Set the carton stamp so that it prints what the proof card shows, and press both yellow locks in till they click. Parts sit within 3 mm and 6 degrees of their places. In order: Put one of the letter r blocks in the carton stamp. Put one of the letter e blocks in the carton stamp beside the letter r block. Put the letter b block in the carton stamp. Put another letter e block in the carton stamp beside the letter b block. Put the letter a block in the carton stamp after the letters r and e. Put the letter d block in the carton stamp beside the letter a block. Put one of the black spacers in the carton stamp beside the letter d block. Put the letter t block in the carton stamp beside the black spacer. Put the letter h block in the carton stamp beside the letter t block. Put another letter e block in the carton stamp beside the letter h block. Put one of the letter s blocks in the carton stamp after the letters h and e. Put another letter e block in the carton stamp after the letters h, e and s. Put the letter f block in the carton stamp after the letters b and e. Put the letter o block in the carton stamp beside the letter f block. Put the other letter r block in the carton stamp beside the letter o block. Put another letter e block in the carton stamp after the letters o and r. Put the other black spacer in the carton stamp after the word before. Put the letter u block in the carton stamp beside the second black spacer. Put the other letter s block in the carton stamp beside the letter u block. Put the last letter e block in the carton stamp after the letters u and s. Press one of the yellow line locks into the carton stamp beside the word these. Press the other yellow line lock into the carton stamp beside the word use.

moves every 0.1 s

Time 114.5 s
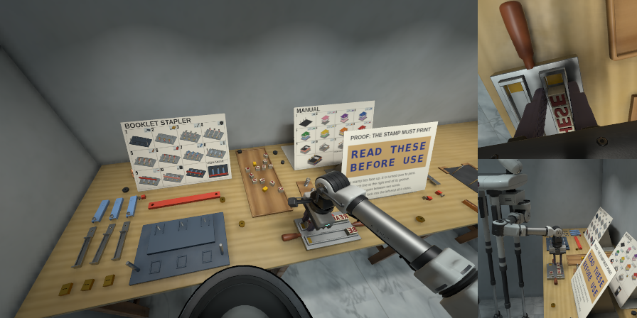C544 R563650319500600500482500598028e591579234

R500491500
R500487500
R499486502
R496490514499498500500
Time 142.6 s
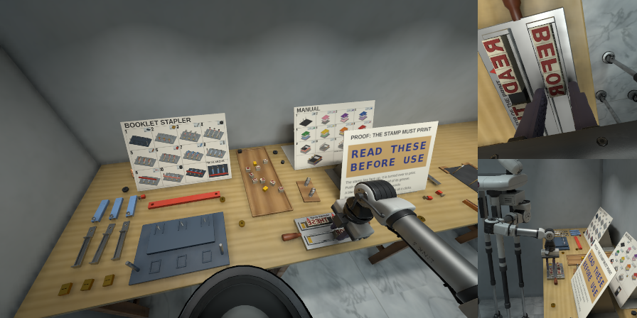C544 R585647310500600500518500402028e589576220

R499487502500499500500
R493490510500491500500
R484494520499482500500
R477497529499473500500
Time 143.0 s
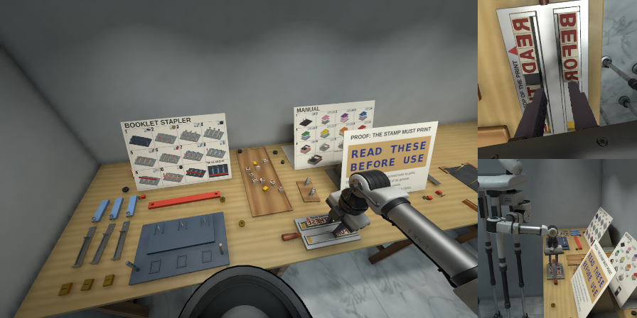C544 R580643316500600500535500406028e590574225

R473498536500467500500
R470499539500465500500e506504545
R468499540500464500500e504506547
R468500541500463500500
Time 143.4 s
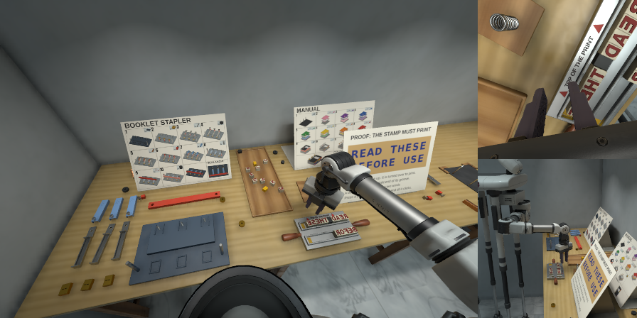C544 R569643330500600500573499432028e592576244

R469501541500463500500
R469502540500464501500
R469502539501464501500
R471503537501466500500
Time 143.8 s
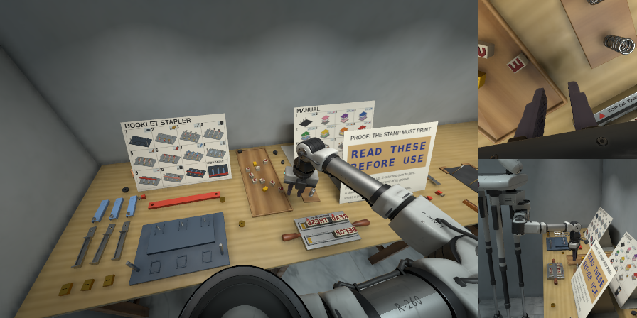C544 R556644347500600500598500480028e590577265

R475505533501470500500
R481505525500478500500
R487504516500485500500
R493502509501491500500
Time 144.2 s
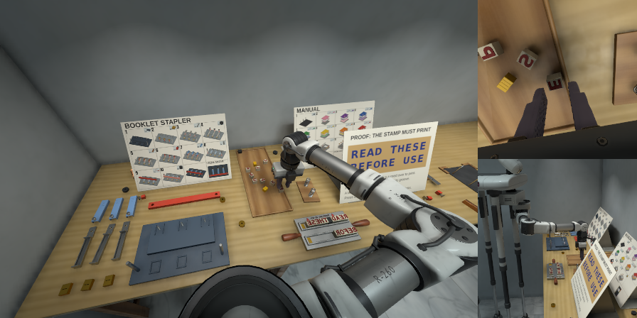C544 R547646359500600500599500516028e586578278

R496501505501495500500
hold
hold
hold
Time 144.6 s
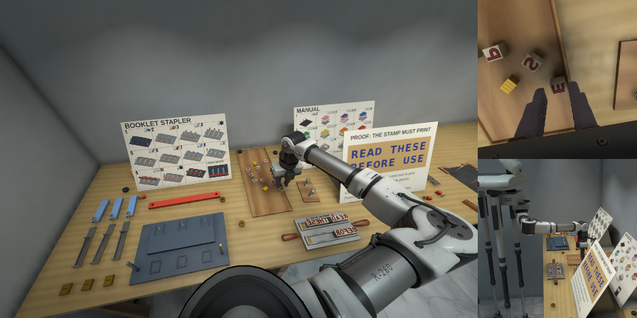C544 R546646360500600500598500519028e586578279

R501507500
R501513500
R500515500
R500512500
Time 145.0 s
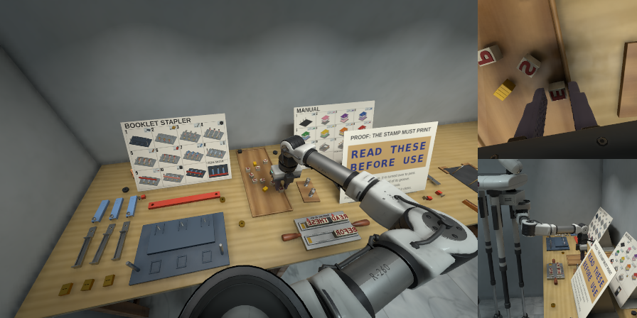C544 R546651360500600500598500519028e586581279

R500508500
R500504500
R500502500
hold
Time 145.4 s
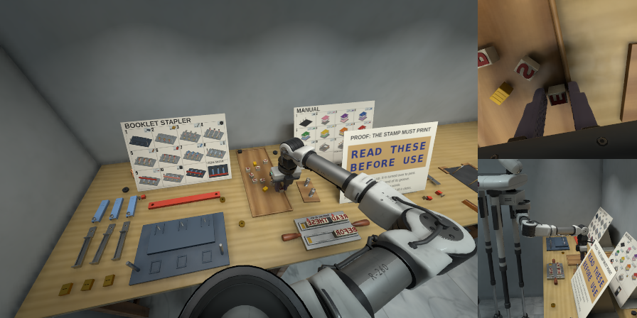C544 R547652360500600500598500519028e586582279

R500500500500501500472
hold
R500500500500500500500
hold
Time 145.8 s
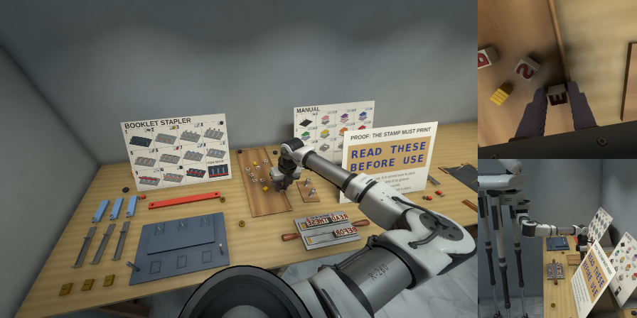C544 R547652360500600500598500518027e586582279

hold
hold
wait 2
R500495500
R500489500
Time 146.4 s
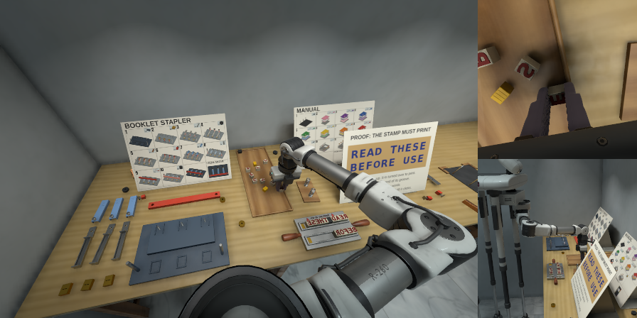C544 R546651360500600500598500518019e586581279

R500483500
R502480498500498500500
R508483488500489500500e505494486
R516489476499478500500e510497471
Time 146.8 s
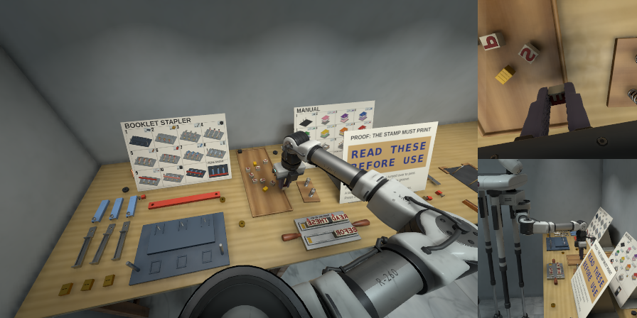C544 R549644356500600500596500529019e587578276

R524492464499468500500
R529492457499462500500
R532494452500458501500
R533497450499456501500
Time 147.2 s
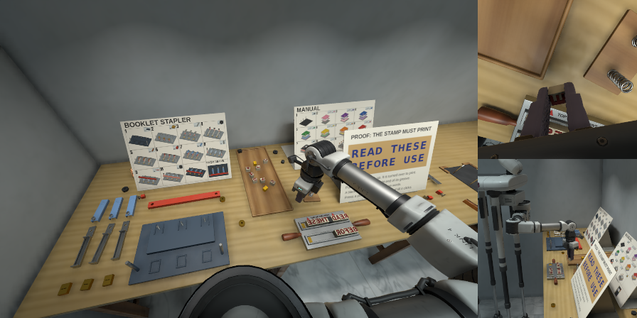C544 R561640337500600501564500576019e592575256

R533500450499456500500
R532501451499457500500
R530501455499459500500
R527501460500464500500
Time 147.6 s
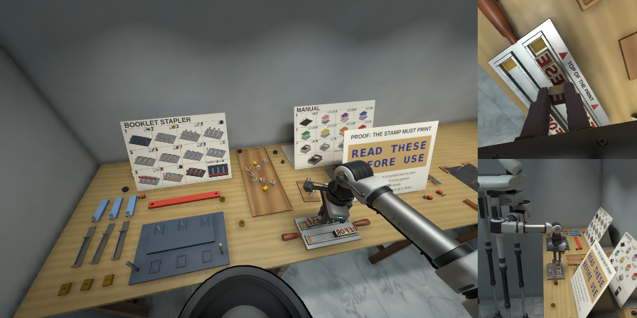C544 R573640319500600500515500599019e591575231

R521502469500472500500
R514503479499481500500
R508503488499489500500
R505501494500494500500
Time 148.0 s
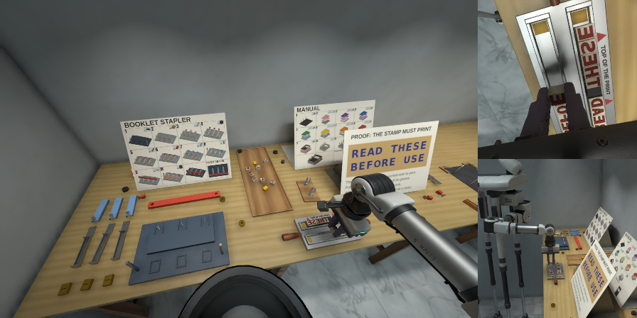C544 R580641309500600500484500599019e588575220

hold
hold
hold
R500507500e501506501
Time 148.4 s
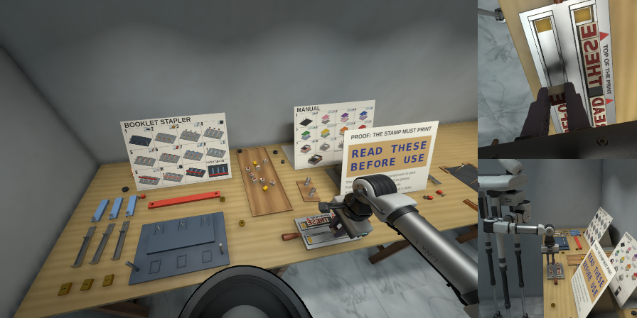C544 R580642309500600500482500598019e588575219

R500512500e500509502
R500515500e502509502
R500513500
R502508500
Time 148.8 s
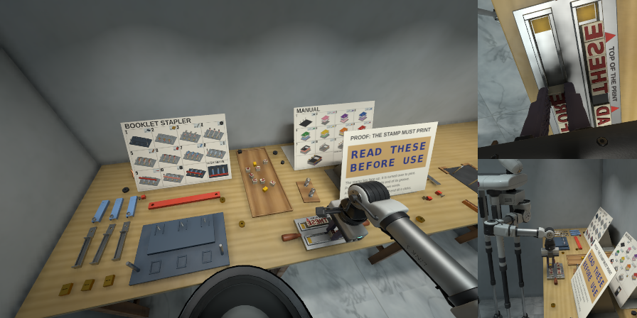C544 R581648309500600500482500598019e588580219

R502506500
R502504501
R501503500
R500502500
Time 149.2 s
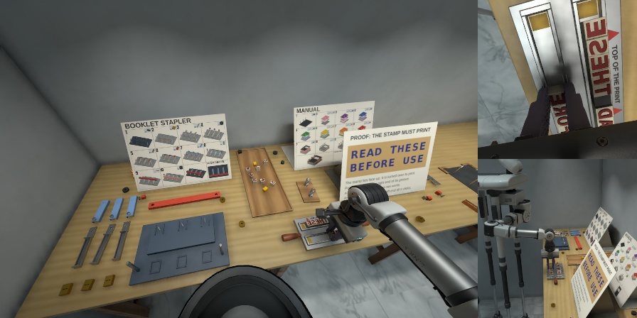C544 R581650309500600500482500598019e588581220

hold
hold
R500501500499500500514
R500501500499500500509
hold
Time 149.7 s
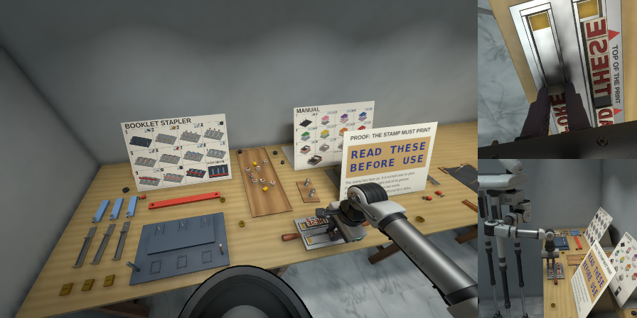C544 R581650309500600500482500598019e589581220

hold
R500500500
hold
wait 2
R500495500
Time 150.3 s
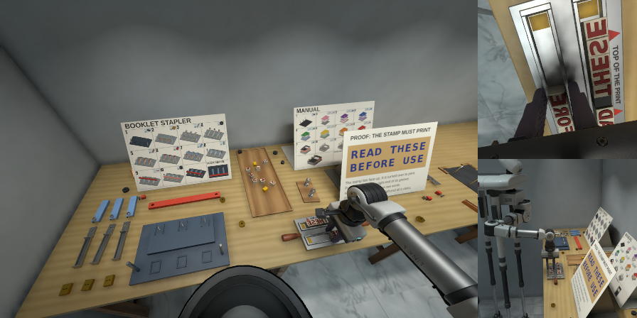C544 R581650309500600500482500598028e589581220

R500491500
R500488500
R499486502500499500500
R492486512500495500500
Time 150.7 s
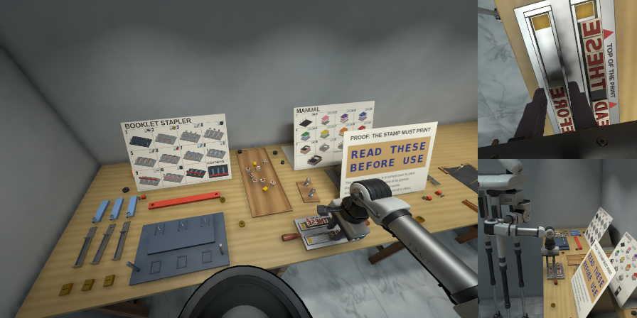C544 R581645309500600500482500598028e589578220

R483487524500490499500
R476485536501485499500
R471483542501482499500
R468482546501481498500
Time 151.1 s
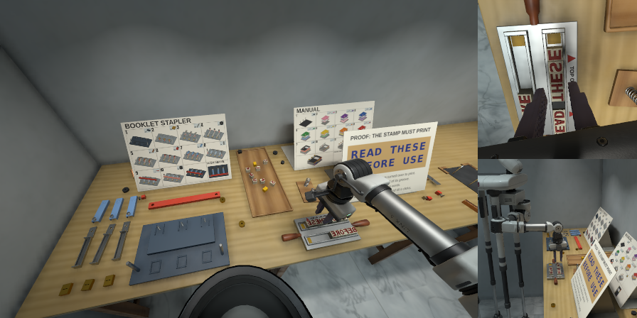C544 R572639323501600501463500593028e591575235

R467482548501480498500
R466485549501480499500
R466488550501480499500
R465492551501480499500
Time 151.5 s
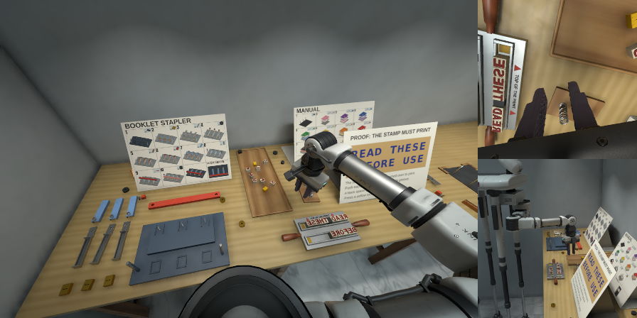C544 R557632344503600502437500578028e591571260

R465495551502480499500e486502557
R465498550502480499500e483504554
R465499550502480499500e479505554
R465500551502479499500e476502551
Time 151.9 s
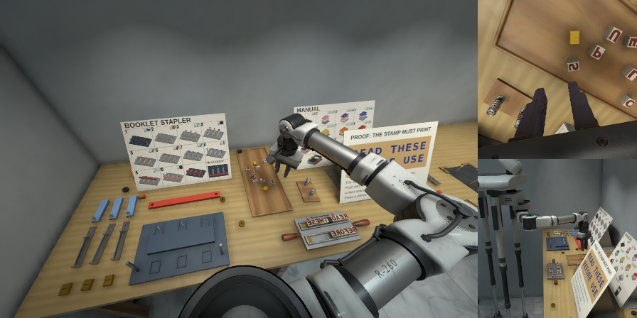C544 R542630366504600505417500556028e583572284

R465503551502479499500e472503550
R465505551503480499500e471506545
R465508551503480499500
R466512550502480499500
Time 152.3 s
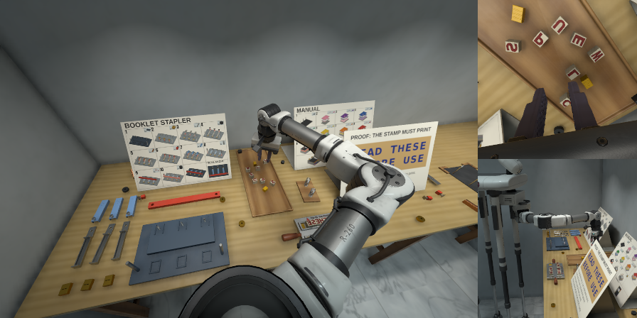C544 R529632385503600508405500532028e570574304

R466515549502480500500
R467518549503480500500
R468520548503480500500
R470519544502482500500
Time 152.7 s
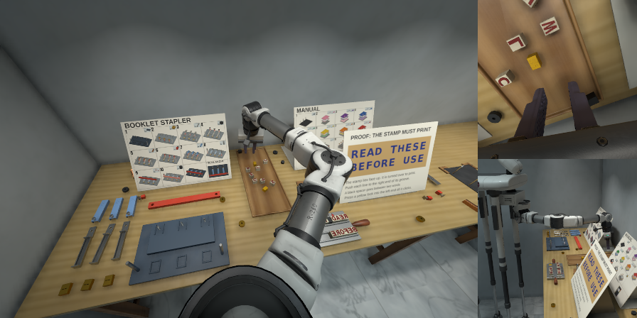C544 R514638406500599511400500502028e552579321

R473517539502484500500
R480513530502487500500
R487510521502491500500
R494505512502495500500
